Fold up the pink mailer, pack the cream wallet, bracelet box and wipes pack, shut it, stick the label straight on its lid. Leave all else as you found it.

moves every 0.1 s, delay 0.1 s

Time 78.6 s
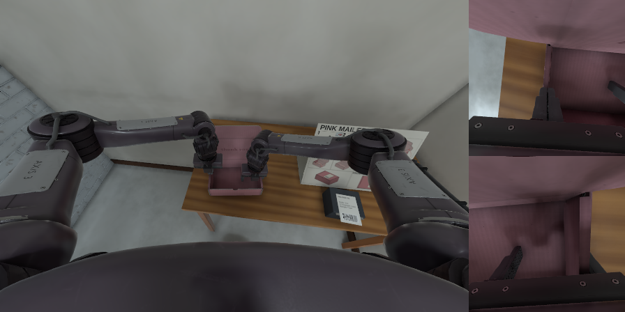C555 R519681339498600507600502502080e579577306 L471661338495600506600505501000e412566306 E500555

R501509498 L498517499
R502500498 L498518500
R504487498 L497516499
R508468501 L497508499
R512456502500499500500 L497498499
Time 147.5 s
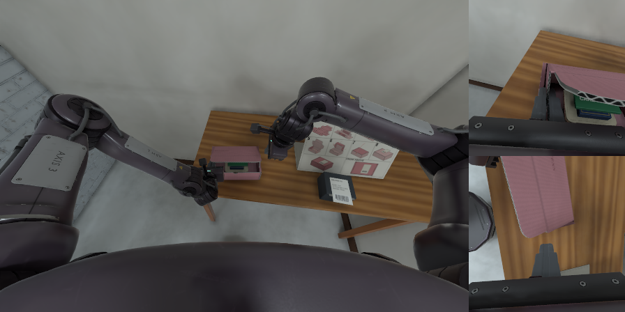C555 R529624341490595530510471595000e604560294 L473655350498547588600496504002e419559309 E500555

R481498497497496491500e466465522
R465501495e460469521
R456502494e456471518
R454503494e452473515
R458505494500499500500e454478511
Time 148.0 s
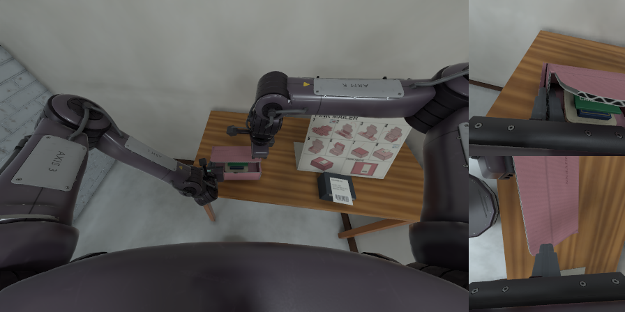C555 R515624340500597526500474597000e584541305 L474655350498547588600496504002e419559309 E500555

R465509495e462485507
R474513496e470499506
R481516498e479509506 L500500499500500500520
R489512499
R496505499
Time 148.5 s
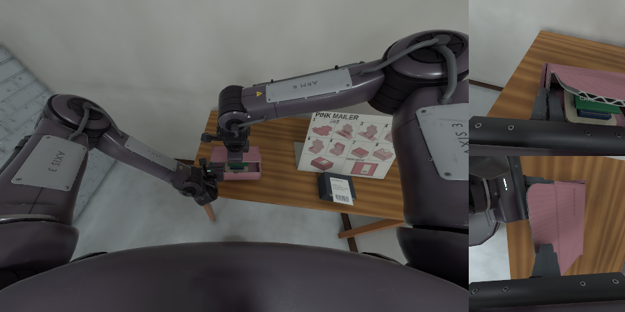C555 R498630338500597526499474597000e565535310 L474655350498547588600496504002e419559309 E500555

hold
hold
hold
hold
L501496493
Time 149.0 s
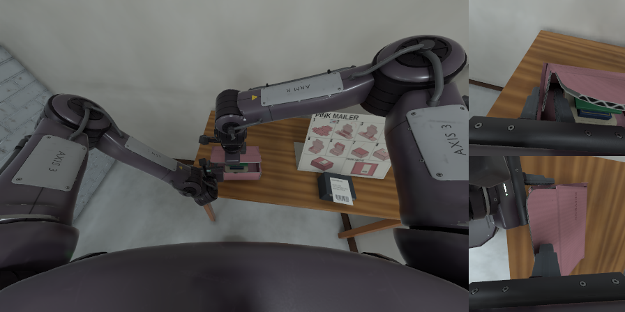C555 R497632338500597526499474597000e564536310 L473656349498547588600496504022e419559309 E500555

L501492486
L500490482
L500490481
L496491485494506505500
L488493491486514512500
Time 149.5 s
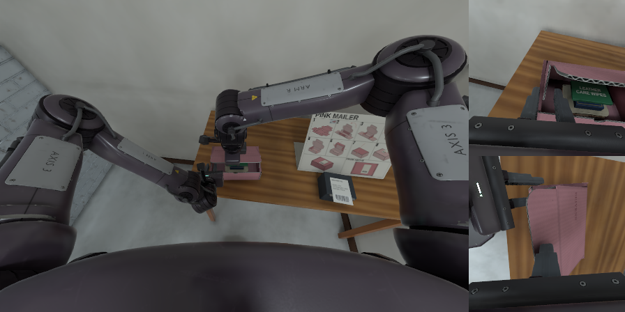C555 R497632338500597526499474597000e564536310 L473652342499549587600497502022e417558308 E500555

L483495494483518516500e460476480
L482496495482520515500e453484474
L485495498484521514500e458490470
L487493502487522513540e465495472
L488492504488524513540e471500475
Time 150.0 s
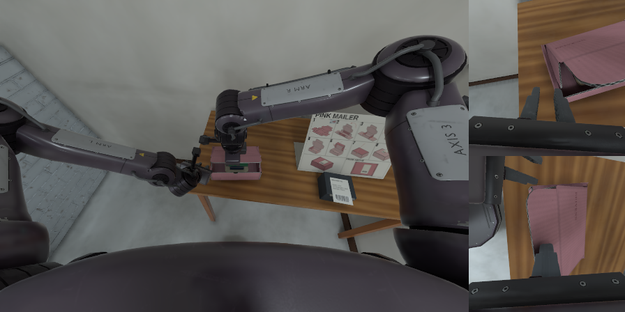C555 R497632338500597526499474597000e564537310 L465649340511574567591519464022e396548296 E500555

L488493505488525512540e477504479
L490496508489526513540e489504489
L494501511489528514527e504501505
L498504513488528513500
L499504515487527512500
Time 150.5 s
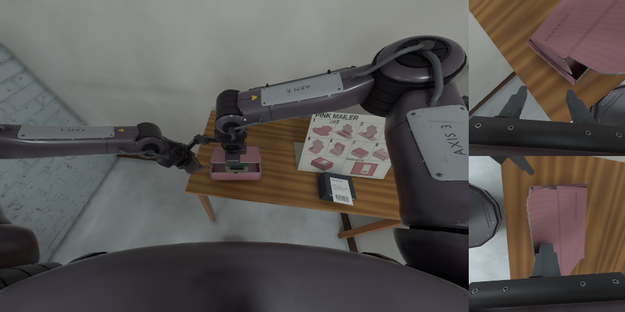C555 R497632338500597526499474597000e565537310 L460648345518590541556525421062e387549288 E500555

L504506519486527512500
L512508523486527511500
L517510526486524508500
L518511526486519504500e560504531
R501509493 L517515521490511500500e550511522
